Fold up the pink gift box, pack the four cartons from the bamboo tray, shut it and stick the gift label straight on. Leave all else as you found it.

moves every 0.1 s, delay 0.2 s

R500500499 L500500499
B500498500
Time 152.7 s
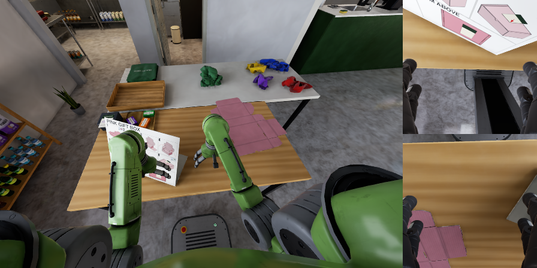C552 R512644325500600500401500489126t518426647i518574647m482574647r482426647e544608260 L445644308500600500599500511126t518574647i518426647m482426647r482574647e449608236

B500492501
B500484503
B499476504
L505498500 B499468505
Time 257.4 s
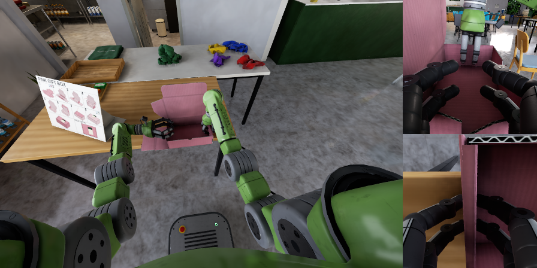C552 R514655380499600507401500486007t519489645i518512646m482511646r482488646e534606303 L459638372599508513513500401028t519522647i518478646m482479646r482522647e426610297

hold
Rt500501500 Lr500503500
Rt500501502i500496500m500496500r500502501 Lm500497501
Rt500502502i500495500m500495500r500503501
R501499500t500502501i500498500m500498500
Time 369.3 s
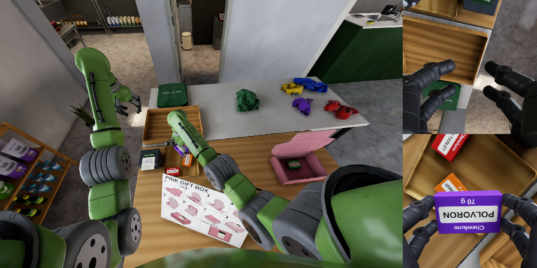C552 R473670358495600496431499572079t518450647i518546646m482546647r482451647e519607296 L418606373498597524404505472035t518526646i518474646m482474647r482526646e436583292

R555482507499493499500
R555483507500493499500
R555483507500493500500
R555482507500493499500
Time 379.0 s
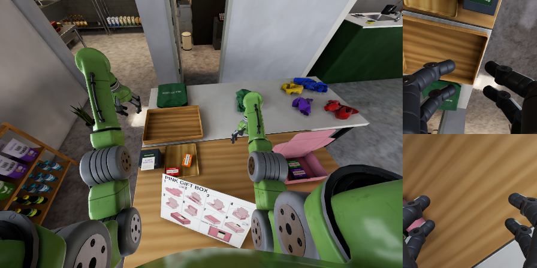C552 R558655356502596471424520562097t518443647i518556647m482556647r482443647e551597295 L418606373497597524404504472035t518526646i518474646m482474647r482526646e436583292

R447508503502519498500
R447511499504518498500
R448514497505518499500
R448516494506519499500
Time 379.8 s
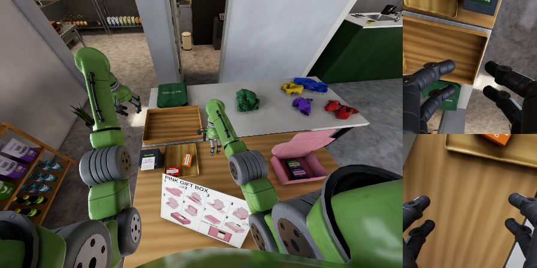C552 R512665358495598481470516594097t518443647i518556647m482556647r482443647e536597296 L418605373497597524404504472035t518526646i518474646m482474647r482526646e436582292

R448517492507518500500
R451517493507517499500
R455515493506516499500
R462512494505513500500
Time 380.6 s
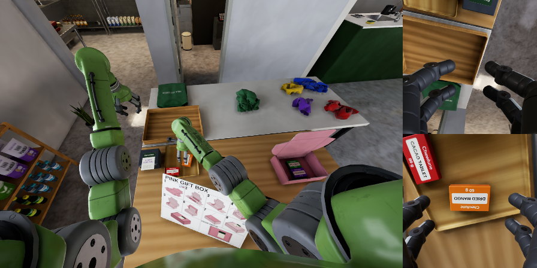C552 R474678354495600499514501599097t518443647i518556647m482556647r482443647e521601291 L418605373497597524404504472035t518526646i518474646m482474647r482526646e436582292

hold
hold
hold
R502499499
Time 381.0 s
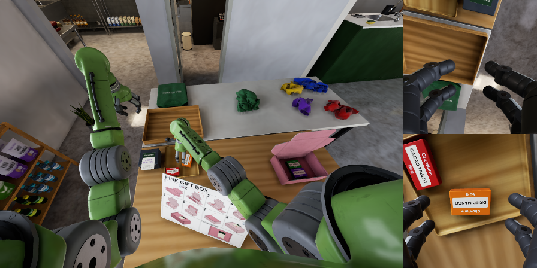C552 R473678354495600500516500599097t518443647i518556647m482556647r482443647e520602291 L418605373498597524404504472035t518526646i518474646m482474647r482526646e436582292

R503500499
hold
hold
hold
R505513499
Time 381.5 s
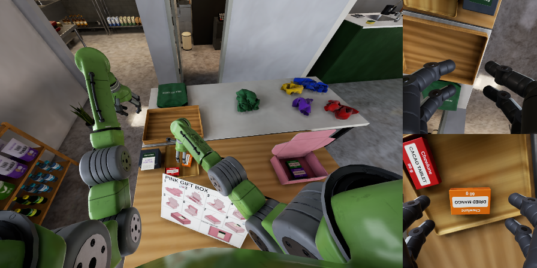C552 R474678354495600500516500599097t518443647i518556647m482556647r482443647e521602291 L418605373498597524404504472035t518526646i518474646m482474647r482526646e436582293

R508527499
R509534498
R508532499
R506527499
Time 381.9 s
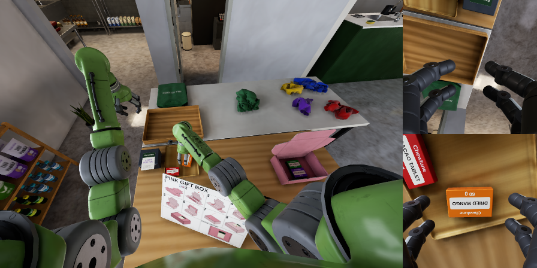C552 R475686354495600500516501599097t518443647i518556647m482556647r482443647e521604291 L418605373498597524404504472035t518526646i518474646m482474647r482526646e436582293

R503520499
R501514499
R501511498
R501506498
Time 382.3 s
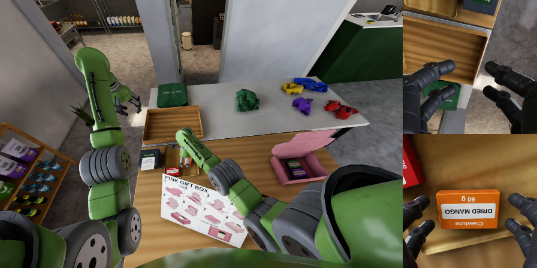C552 R477697354495600500516501599097t518443647i518556647m482556647r482443647e521609292 L418605373497597524404504472035t518526646i518474646m482474647r482526646e436582292

R501501499
Re502507498
Re501507499
hold
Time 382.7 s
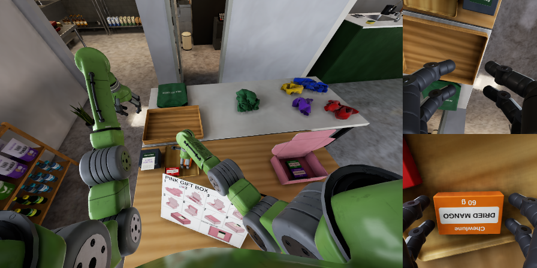C552 R477699353495600500516500599097t518443647i518556647m482556647r482443647e521610293 L418605373498597524404504472035t518526646i518474646m482474647r482526646e436582292

hold
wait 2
Rt500506500i500496500m500496500r500504500
hold
Ri500496500
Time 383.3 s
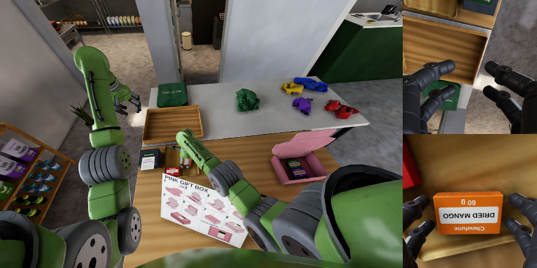C552 R477699353495600500516500599097t518443647i518556647m482556647r482443647e521611292 L418605373498597524404504472035t518526646i518474646m482474647r482526646e436582293

Rt500502500i500496500m500496500r500504500
Ri500496500m500496500
Rt500501500i500496500m500496500r500504500
Rt500502500i500496500m500496500r500504500
Rt500503500i500496500m500496500
Rt500504500i500501500m500501500r500499500
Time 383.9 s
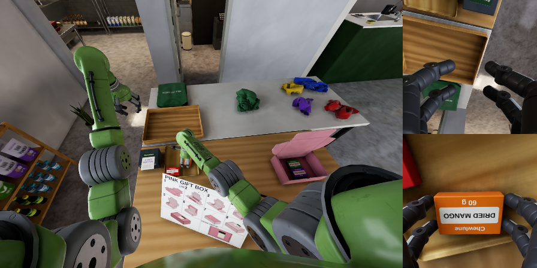C552 R477699353495600500516500599084t518449647i518549647m482549647r482449647e521611292 L418605373498597524404504472035t518526646i518474646m482474647r482526646e436582293

Rt500502500i500496500m500496500r500504500
Rt500505500i500490500m500490500r500510500
Rt500508500i500483499m500484499r500515499
Rt500509500i500485499
Rm500487499
Rr500514500
hold
R501494499
R501484499
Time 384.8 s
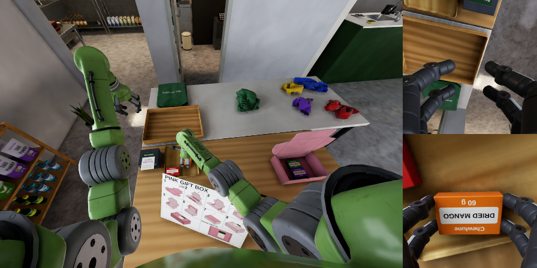C552 R477699353495600500516500599080t518451647i518547647m482546647r482451647e521611292 L418605373498597524404504472035t518526646i518474646m482474647r482526646e436582293

R501471499
R501457499
R510453500498499500500
R525457504495498501500
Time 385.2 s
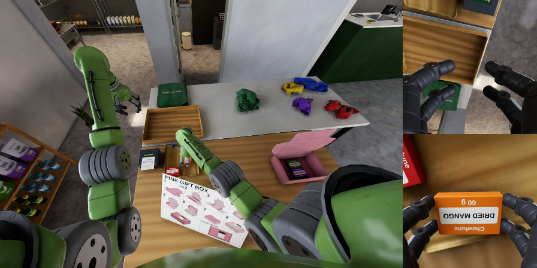C552 R477692353495600501516500599080t518451647i518546647m482546647r482451647e522609291 L418605373498597524404504472035t518526646i518474646m482474647r482526646e436582292

R539467507492497502500
R549476509491496503500
R554483509490496503500
R555486509489496502500
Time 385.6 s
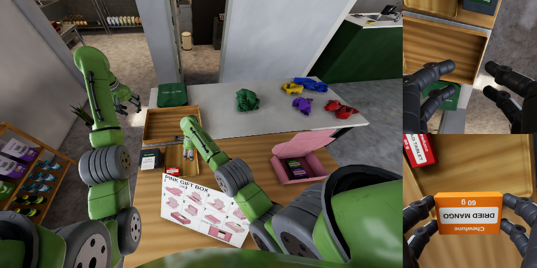C552 R486675355493600495513506599080t518451647i518546647m482546647r482451647e527602291 L418605373498597524404505472035t518526646i518474646m482474647r482526646e436582293

R555485508490495502500
R556486505491495503500
R556488502492496503500
R556490498493497503500
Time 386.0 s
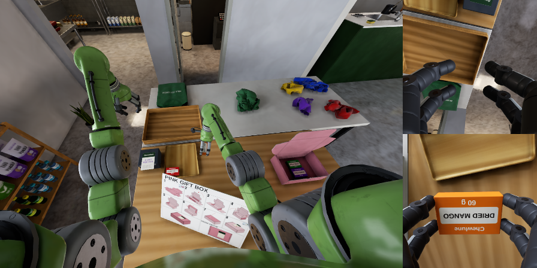C552 R508668358489597480506521598080t518451647i518546647m482546647r482451647e535597296 L418605373498597524404504472035t518526646i518474646m482474647r482526646e436582292

R555491493495497503500
R555493489497496503500
R554495485498497503500
R553496481499498503500
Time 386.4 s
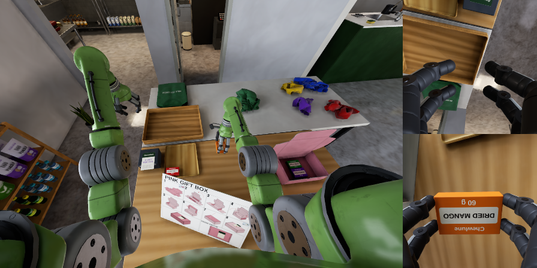C552 R532664357485594470500530595080t518451647i518546647m482546647r482451647e545593299 L418605373498597524404504472035t518526646i518474646m482474647r482526646e436582292

R552498478501498503500
R551499476502498503500
R551500474502498503500
R550500474502498503500
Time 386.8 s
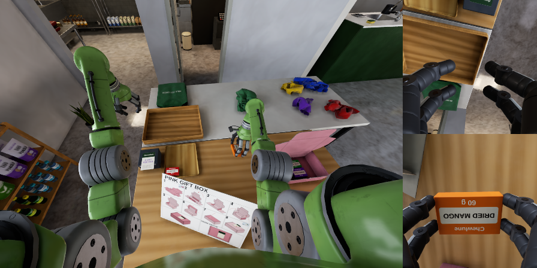C552 R555662350481593469494530595080t518451647i518546647m482546647r482451647e554593293 L418605373498597524404504472035t518526646i518474646m482474647r482526646e436582292

R550500475502498503500
R550500475502499503500
R550500475503499503500
R551501476503498503500
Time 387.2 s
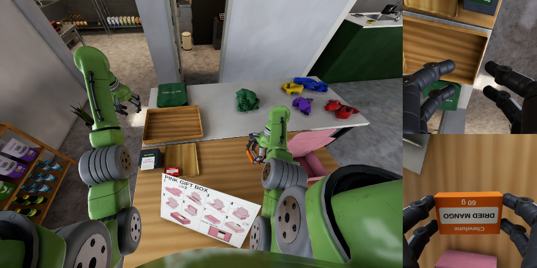C552 R576662339476593472490526596080t518451647i518546647m482546647r482451647e561595286 L418605373498597524404504472035t518526646i518474646m482474647r482526646e436582293

R551504481504498501500
R552508488507499497500
R552512496509499494500
R550516503511500491500
